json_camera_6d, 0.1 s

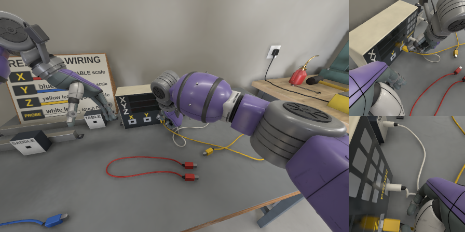R -43 28 549, -55 40 73, 81 47 35, 10, tips 17 29 106, 18 64 108, 6 43 74, -10 41 66. L -222 7 348, 27 96 1, -41 12 -90, 96, tips 15 12 123, 21 -106 124, 4 -106 125, -13 -107 122. Base. Camera 380, 0 -82 -58
{"right": {"position": [-0.043, 0.028, 0.549], "rotation": [0.205, -0.784, 0.586, 0.810, 0.472, 0.348], "gripper": 0.010, "thumb": [0.017, 0.029, 0.106], "index": [0.018, 0.064, 0.108], "middle": [0.006, 0.043, 0.074], "ring": [-0.010, 0.041, 0.066]}, "left": {"position": [-0.222, 0.007, 0.348], "rotation": [0.872, -0.237, -0.429, -0.411, 0.121, -0.903], "gripper": 0.096, "thumb": [0.015, 0.012, 0.123], "index": [0.021, -0.106, 0.124], "middle": [0.004, -0.106, 0.125], "ring": [-0.013, -0.107, 0.122]}, "base": [0.000, 0.000, 0.000]}

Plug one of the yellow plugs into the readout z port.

{"right": {"position": [-0.052, 0.039, 0.555], "rotation": [0.201, -0.790, 0.579, 0.824, 0.456, 0.336], "gripper": 0.003, "thumb": [0.017, 0.030, 0.106], "index": [0.018, 0.065, 0.108], "middle": [0.005, 0.043, 0.074], "ring": [-0.010, 0.040, 0.066]}, "left": {"position": [-0.222, 0.007, 0.347], "rotation": [0.872, -0.238, -0.429, -0.411, 0.121, -0.903], "gripper": 0.096, "thumb": [0.015, 0.012, 0.123], "index": [0.021, -0.106, 0.124], "middle": [0.004, -0.106, 0.125], "ring": [-0.013, -0.107, 0.122]}, "base": [0.000, 0.000, 0.000]}
